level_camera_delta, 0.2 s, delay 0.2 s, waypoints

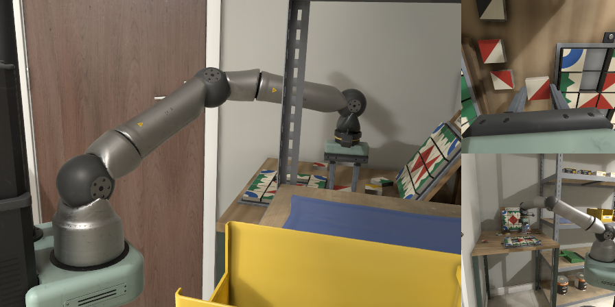R 315 393 1135, 0 100 0, -98 0 19, 47. Base. Camera 443, 1 27 96, 100 -3 0

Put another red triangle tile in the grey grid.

R450490570500411500490 B500500500
